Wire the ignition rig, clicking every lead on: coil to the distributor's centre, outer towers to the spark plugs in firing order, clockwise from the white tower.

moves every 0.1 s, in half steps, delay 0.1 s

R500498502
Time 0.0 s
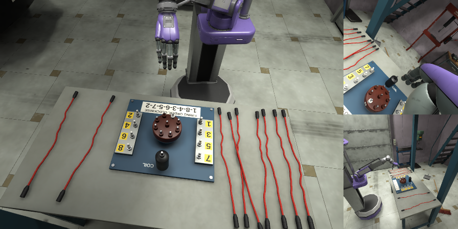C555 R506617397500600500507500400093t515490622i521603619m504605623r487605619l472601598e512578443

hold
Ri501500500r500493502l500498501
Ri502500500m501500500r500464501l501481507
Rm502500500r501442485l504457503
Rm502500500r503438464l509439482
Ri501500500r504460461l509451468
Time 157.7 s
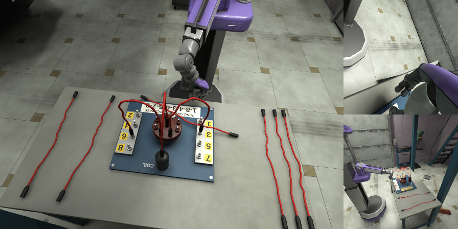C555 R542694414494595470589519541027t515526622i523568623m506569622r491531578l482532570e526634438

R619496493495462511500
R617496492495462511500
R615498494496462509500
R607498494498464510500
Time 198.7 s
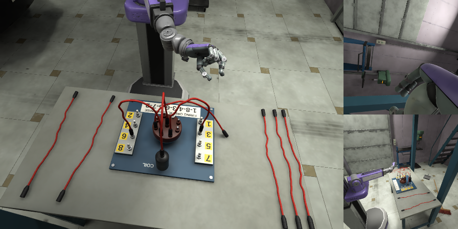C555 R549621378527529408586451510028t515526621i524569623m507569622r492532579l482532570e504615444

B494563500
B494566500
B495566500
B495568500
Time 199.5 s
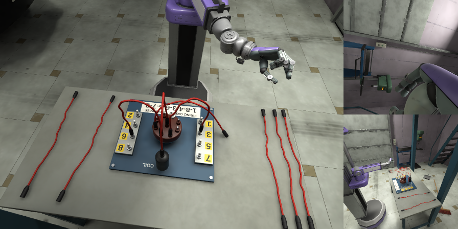C555 R603621377527529408586451510028t515526621i524569623m507569622r492532579l482532570e554615443

B496551500
B496544500
B497536500
B498528500
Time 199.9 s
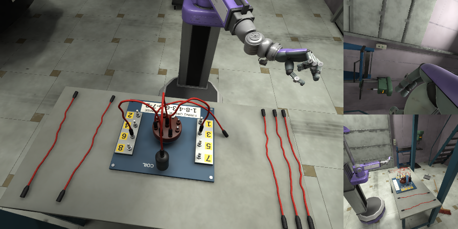C555 R625621376527529408586451510028t515526621i524569623m507569622r492532579l482532570e576615442

B498520500
B499512500
hold
hold
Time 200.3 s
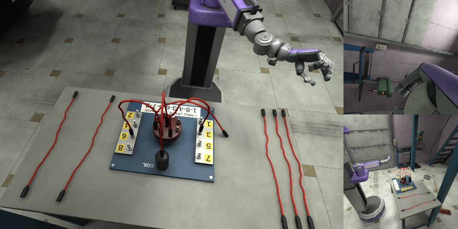C555 R632621376527529408586451510028t515526621i524569623m507569622r492532579l482532570e586615442

hold
hold
hold
hold
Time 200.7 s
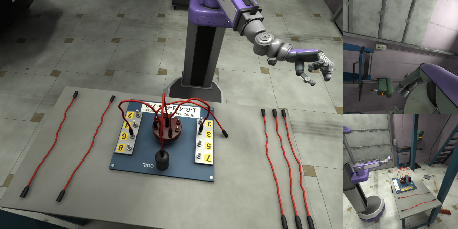C555 R632621375527529408586451510028t515526621i524569623m507569622r492532579l482532570e586615441

hold
R487508495507510496500
R476520488516522492500
R467532482523532489500
R460540480528540486500
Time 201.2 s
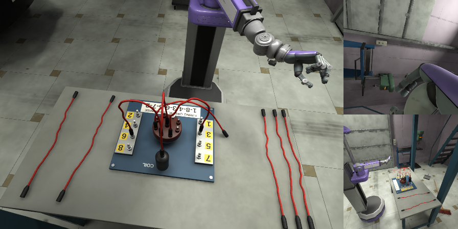C555 R629624373519535408585447497028t515526621i524569623m507569622r492532579l482532570e587616443

R453544480529544484500
R452544484528542486500
R455542489526540486500
R458542494524540487500
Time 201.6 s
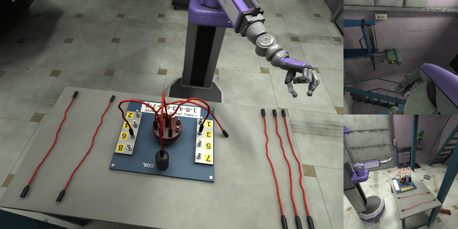C555 R620634370499551414575443466028t515526621i524569623m507569622r492532579l482532570e590618445

R458542496522540487500
R453542497520542484500
R449546498520546484500
R447552499523550483500
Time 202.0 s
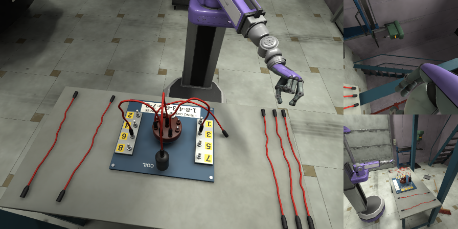C555 R610643368482565427554444437028t515526621i524569623m507569622r492532579l482532570e593620445

R444558501523554481500
R441564504523558481500
R439568503523560481500
R437570503523562481500
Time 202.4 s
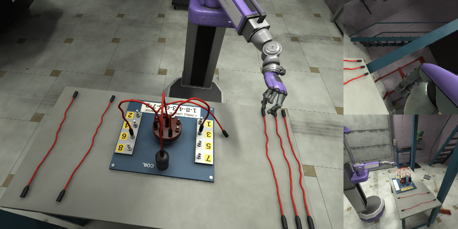C555 R597658369466581452513453412028t515526621i524569623m507569622r492532579l482532570e598625440

R437570503523562481500
R439570505523562483500
R439568503521562483500
R441564504518558484500
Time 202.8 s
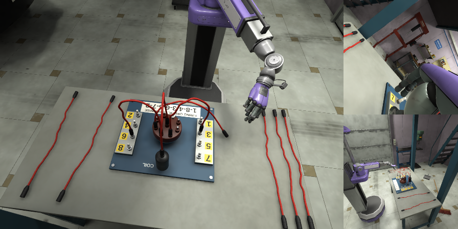C555 R584674371464591482467469411028t515526621i524569623m507569622r492532579l482532570e599631427

R448558503518552486500
R454550503515546489500
R463538501513538491500
R475528502510526494500
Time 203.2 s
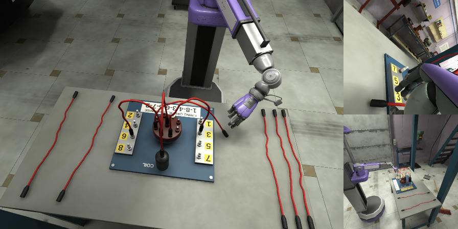C555 R574685372470595503437482425028t515526621i524569623m507569622r492532579l482532570e597636417

R485514502505514497500
R493504502502506499500
hold
hold
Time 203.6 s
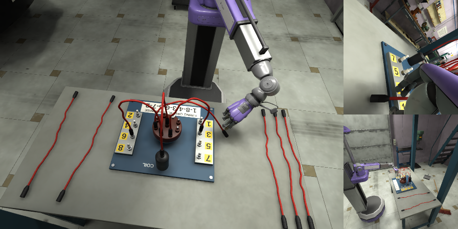C555 R571690372474596511427488433028t515526621i524569623m507569622r492532579l482532570e596638411

R507482487505492503500
R515470475510486509500
R512474476516482512500
R505488487519480513500
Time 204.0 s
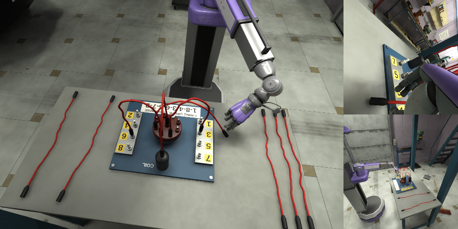C555 R573686369469594514432488427028t515526621i524569623m507569622r492532579l482532570e598635407

R500498494523480514500
R497506497523482514500
R496510499522484512500
R496512499520484511500
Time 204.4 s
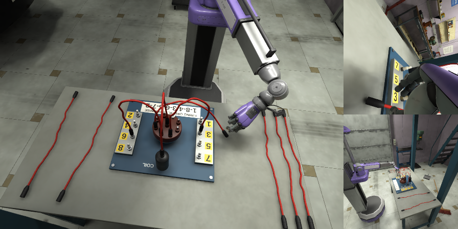C555 R573686368458588523443494418028t515526621i524569623m507569622r492532579l482532570e600636404

R496510501518486511500
R496508501515490508500
R498504501
hold
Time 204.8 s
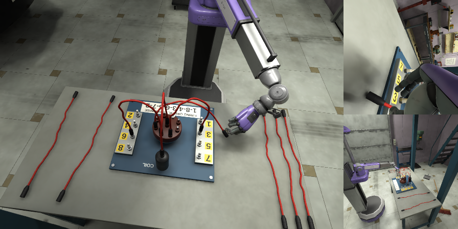C555 R572688367449581530451501413028t515526621i524569623m507569622r492532579l482532570e601639402

R500498502500500500500
hold
R500502502500500502500
R502524500505496512500
R502546500510490519500
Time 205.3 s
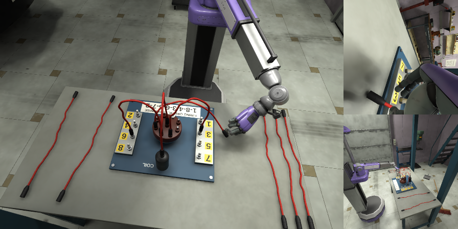C555 R572689367448580530452502413028t515526621i524569623m507569622r492532579l482532570e602640401

R495552505507492514500
R485540511
R483528510
R485516509
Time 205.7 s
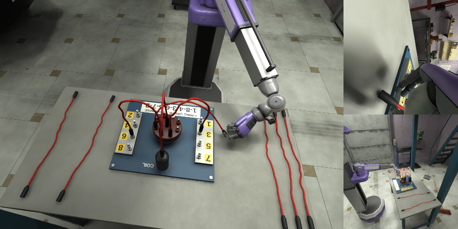C555 R571698368439573531456501410028t515526621i524569623m507569622r492532579l482532570e604651401

hold
R497500503
hold
hold
Rt500502501i500496500m500497501
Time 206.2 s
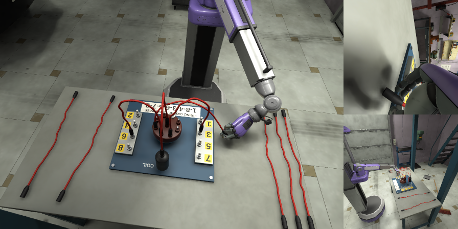C555 R569701369439573531455501410028t515526621i524569623m507569622r492532579l482532570e602653402

Rt500504500i500495500m500496500
Rt500504500i500494500m500495500
Rt500505500i500494499m500494500
Ri500495499
